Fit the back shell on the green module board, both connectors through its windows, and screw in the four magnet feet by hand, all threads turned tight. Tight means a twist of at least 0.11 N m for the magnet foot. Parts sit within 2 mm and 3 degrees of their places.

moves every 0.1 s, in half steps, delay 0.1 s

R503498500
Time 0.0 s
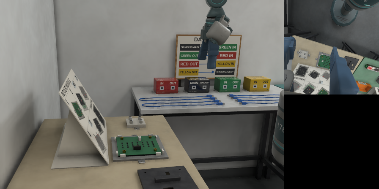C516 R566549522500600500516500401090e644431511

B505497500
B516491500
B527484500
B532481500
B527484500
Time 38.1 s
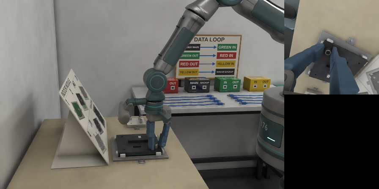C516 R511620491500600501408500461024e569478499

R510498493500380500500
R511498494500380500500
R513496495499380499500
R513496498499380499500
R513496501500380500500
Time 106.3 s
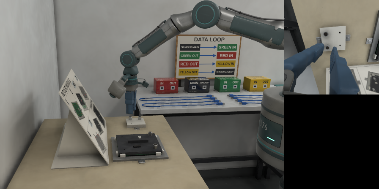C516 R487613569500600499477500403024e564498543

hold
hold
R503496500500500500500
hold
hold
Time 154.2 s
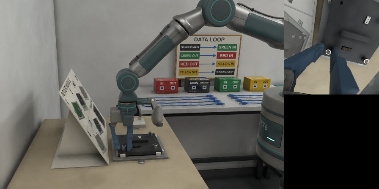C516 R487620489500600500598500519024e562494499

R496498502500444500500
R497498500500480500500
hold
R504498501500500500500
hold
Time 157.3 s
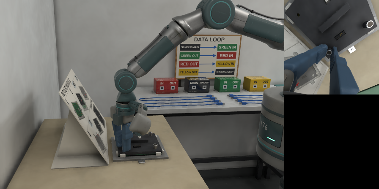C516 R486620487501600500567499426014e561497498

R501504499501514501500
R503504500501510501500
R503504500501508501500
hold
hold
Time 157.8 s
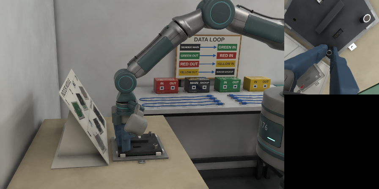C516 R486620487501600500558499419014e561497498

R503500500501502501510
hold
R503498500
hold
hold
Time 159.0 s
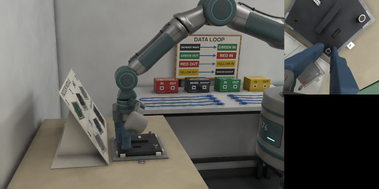C516 R486616487500600500557500418024e562493498

R513468583500524500500
R516490606499530499500
R515502610500530500500
R515504610500530500500
R516504608500530500500
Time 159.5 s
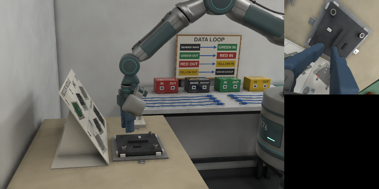C516 R489609507500600500540500408024e565485509

R516504608500532500500
R518506607503532500500
R516504608503530500500
R515504607501530499500
R515504607500530500500
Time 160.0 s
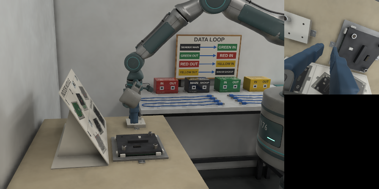C516 R493611536500600500512500401024e566484525

R518504604501530501500
R516504597501528501500
R513502586503524500500
R511502570501520499500
R510500553501516501500
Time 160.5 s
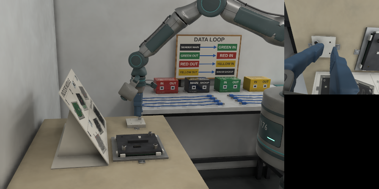C516 R496613562500600500486500401024e568487540

R508500535501510501500
R505496521501506501500
hold
hold
hold
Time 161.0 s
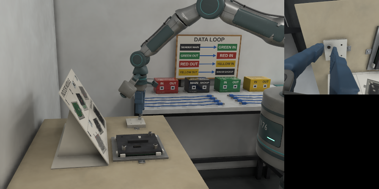C516 R498613571500600500477500403024e569489545

R503498500
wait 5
R503496497
R501494496
hold
hold
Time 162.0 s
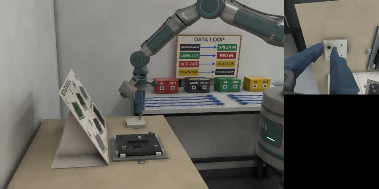C516 R498613571500600500477500403024e569489545

hold
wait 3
R503514500
R503530500
R503536500
R501528499
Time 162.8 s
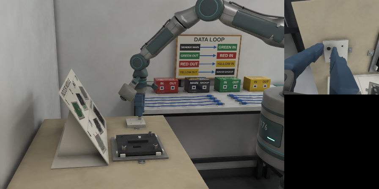C516 R498618571500600500477500403024e568491545

R504518501500500500500
R504512504
R503506503
R503502500
hold
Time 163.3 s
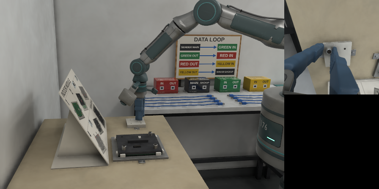C516 R498622572500600500477500403024e566495546

R503498500500500500487
hold
hold
hold
hold
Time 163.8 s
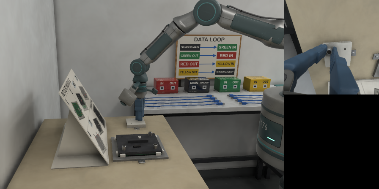C516 R498622572500600500477500403014e566495546

hold
R501482499
R503464497
R501440493500492500500
R500432486501480499500
R493448469501454499500
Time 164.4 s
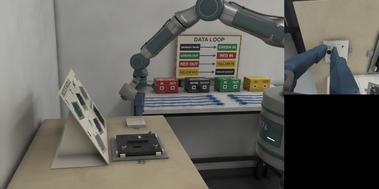C516 R498614571500600500481500402014e568491546

R488476451500426500500
R484492438500406500500
R482496434500396500500
R483496430500392500500
R483496430500392500500
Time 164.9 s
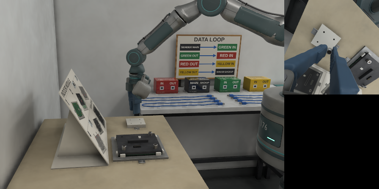C516 R494610558500600501555500416014e567486538

R482496431500392500500
R482498431499392499500
R482498431499392499500
R484498433499394501500
R484498433499396501500
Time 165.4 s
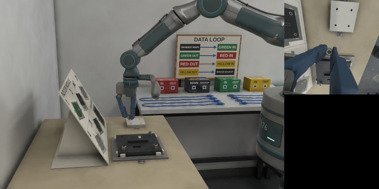C516 R488610540501600500600499500014e565488528

R485498437500400500500
R485502442500410500500
R487504450499420501500
R491506456499432501500
R492506462500442503500
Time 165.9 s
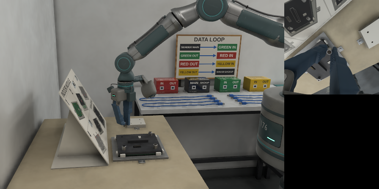C516 R484611525501600500567500574014e562491520

R493504469501454501500
R496502475500464500500
R498500485500476500500
R500500492499486501500
R501500496500494500500
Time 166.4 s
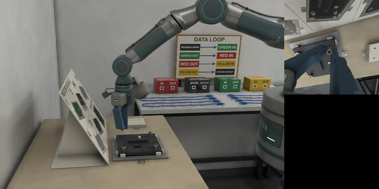C516 R482612519500600500538500592014e561493516

R503498497500498500500
hold
hold
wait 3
R503510500
R503524500
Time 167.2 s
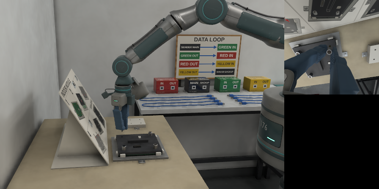C516 R482613518500600500537500593014e561493516

R503528500
R500520500
R503512500
R503508500
hold
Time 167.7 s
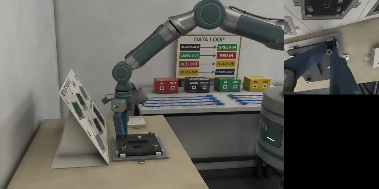C516 R482619519500600500537500593014e560497516

hold
hold
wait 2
R506498497500544500500
R507498496500588500500
R505498494500608500500
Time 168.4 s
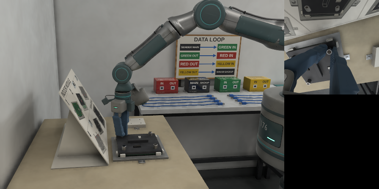C516 R482619518500600500547499588015e560498516

R505498494499608501500
R504498493499608501500
R504498493500610500500
R501498493500610500500
R501498493499610501500
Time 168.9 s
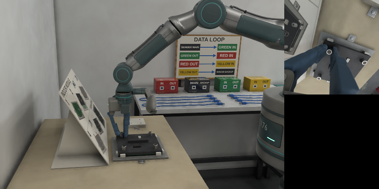C516 R483619517500600501600500509015e560497514

R500498494499608501500
R500498494499608501500
R498498496499610501500
R497498497499610501500
R499498499500610500500
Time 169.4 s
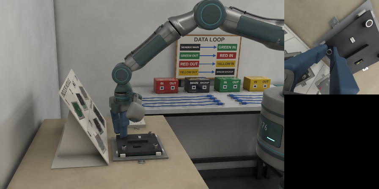C516 R482619515501600500561500421015e559498514

R497498500500610500500
R497498500501610501500
R499498501501602501500
R501498501501564501500
R503498500500524500500
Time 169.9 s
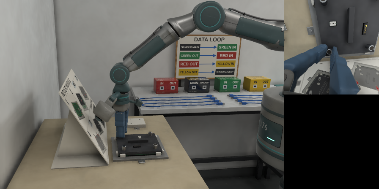C516 R480619515501600500467500405015e559500514

R504498498500504500500
hold
R504498498500500500510
R504498498500500500509
hold
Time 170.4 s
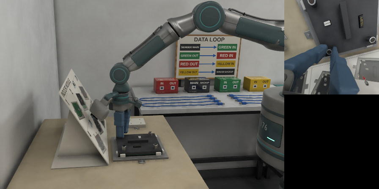C516 R480619515500600500457500410014e559500514

hold
R504496498500492500500
R507496496500454500500
R510498493501412501500
R511498494501390501500
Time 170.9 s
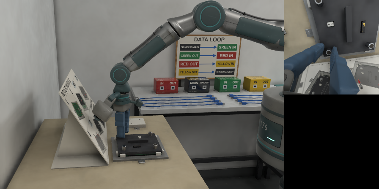C516 R481619515500600500478500403024e559499514

R513498498500388500500
R511496502500388500500
R510498507500388500500
R507498507500388500500
R507498507500390500500
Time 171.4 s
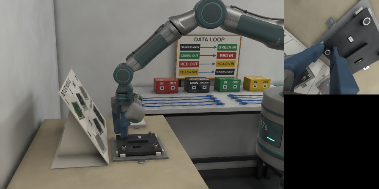C516 R483620515500600500572500431024e560497514

R507498507500390500500
R506498508501388499500
R502498510501388499500
R500498508500388500500
R499498510500388500500
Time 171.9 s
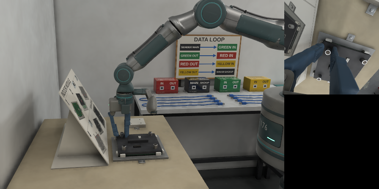C516 R483620518500600500597500525024e560497515

R497498509500388500500
R494500503501388501500
R493502499501396501488
R494500497500434500500
R499500499500476500500
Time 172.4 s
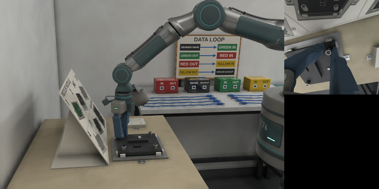C516 R482620519500600500534500594024e559498516

hold
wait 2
R503500500499500501496
hold
hold
R507498498500546500500
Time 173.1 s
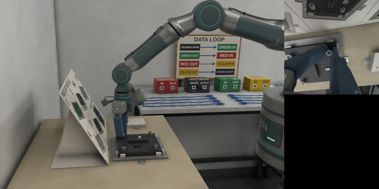C516 R481620519500600500529500596015e559499516

R508498497500592500500
R508496494500612500500
R508496494499612499500
R507498493497612500500
R505498491499612501500
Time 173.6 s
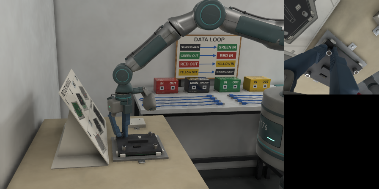C516 R483620518501600501591499542015e559498515

R504496493500612500500
R503496491500612500500
R501498493499610501500
R498498493499610501500
R497498494499612501500
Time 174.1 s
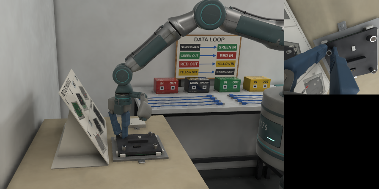C516 R482620516500600500583500445015e559498514

R497496494500612500500
R497496497500612500500
R496498499501612501500
R496498499501612501500
R497498500501604501510
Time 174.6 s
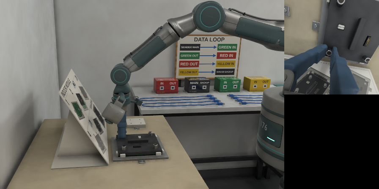C516 R481620515501600500496500400015e559500514

R499498501501566501509
R501498501501526501500
hold
R503496500500490500500
R506496497500452500500
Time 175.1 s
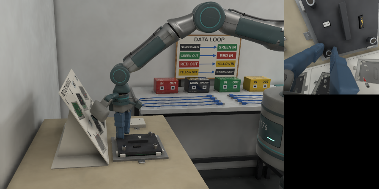C516 R480620515501600500457500410024e559500514

R508496494500412500500
R511496494499392501500
R511498497499388501500
R511498502500388500500
R512496505501388501500
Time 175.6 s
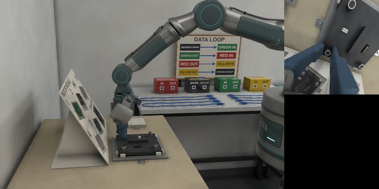C516 R482620514500600500538500407024e559498514

R510496507500388500500
R509496508500388500500
R506498508500388500500
R503498508500388500500
R503498508501388499500
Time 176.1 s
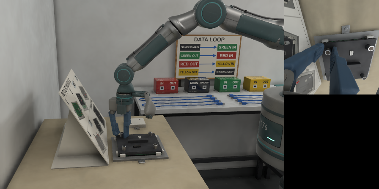C516 R483620517500600500599500485024e560497515

R502498510501388501500
R497496509501388501500
R496496507500388500500
R494498503500388500500
R493498499500396500488
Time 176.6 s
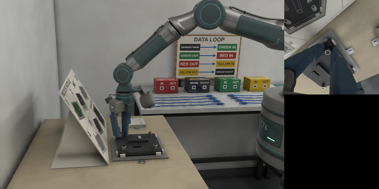C516 R483620519501600500564500577024e560498516

R496498499501434501500
hold
hold
hold
hold
R506496497500546500496
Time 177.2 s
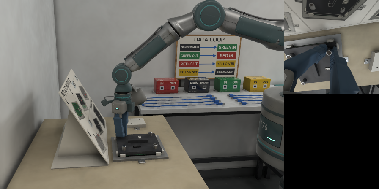C516 R481620519500600500529500596015e559499516

R507496496500592500500
R508496494500610500500
R507496493499610501500
R507498493499612501500
R505498491497612500500
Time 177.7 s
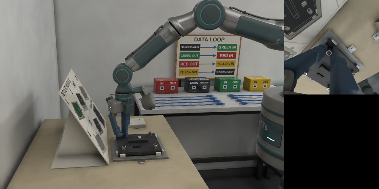C516 R482620518500600501586499552015e560498515

R504498493497612500500
R503498491500612500500
R501498493500612500500
R498498493499612501500
R497498494499612501500
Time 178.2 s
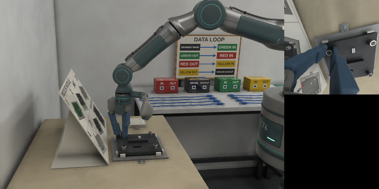C516 R482620516501600501588500453015e559498514

R497498494499612501500
R497496497500612503500
R496496499501610501500
R497496500500610500500
R497496500500604500510
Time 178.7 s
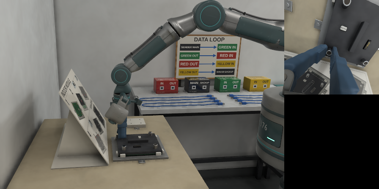C516 R481620515501600500506500400015e559499514

R499496501501568501509
hold
hold
R504498498500492500500
R507498496500454500500
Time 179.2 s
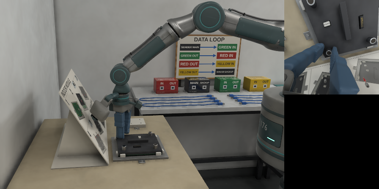C516 R480620515500600500457500410024e559500514

R508498494500412500500
R510496495500390500500
R511496497500388500500
R513498501500388500500
R512498505500388500500
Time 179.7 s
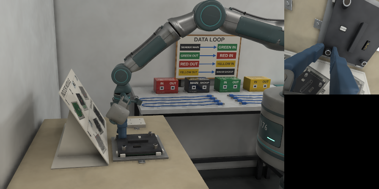C516 R482620514500600500528500404024e559498513

R510496507500388500500
R509496508500388500500
R506496508500388500500
R505498510500388500500
R503498508500388500500
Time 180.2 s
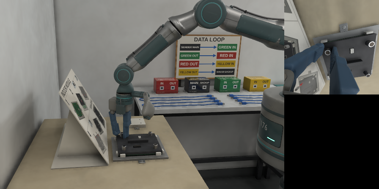C516 R484620516500600500597500475024e560497515

R500498508500388500500
R497496509501390501500
R496496507501390501500
R494496503500388500500
R493498499500396500488
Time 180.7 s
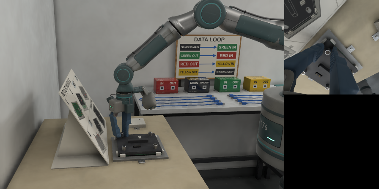C516 R483620519500600500572500569024e560497516

R496498499500434500500
R500498500501474501500
hold
R503498500
hold
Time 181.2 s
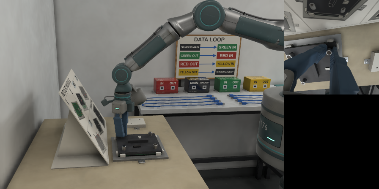C516 R481620519500600500529500596015e559499516

R503498500500502500496
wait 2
R506498497500546500500
R508498497500592500500
R508498494499610501500
R508498494499610501500
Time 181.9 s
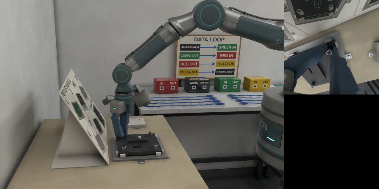C516 R482620518500600501559499581015e559498515

R507498493499612499500
R504498493499612499500
R504498493497612500500
R501498493499612501500
R501498493500612500500
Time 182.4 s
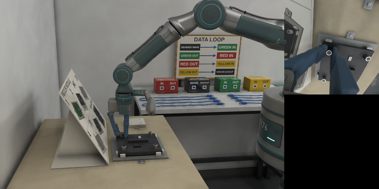C516 R483620517500600501600500503015e560498515

R500496494500612500500
R498496496499612501500
R498498496499612501500
R497496497501612501500
R497496497501612501500
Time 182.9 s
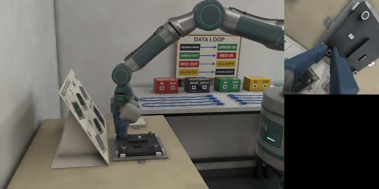C516 R482620515501600500545500411015e559499514

R497496500501612501500
R497496500500604500510
R499496501500566500509
hold
R503498500501504501500
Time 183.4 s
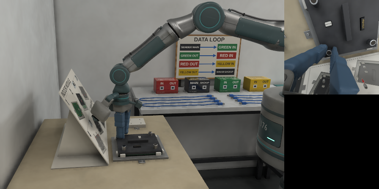C516 R480620515501600500461500408015e559500514

R503498500501492501500
R506498497500454500500
R508496494500412500500
R511496494500392500500
R511498497500388500500
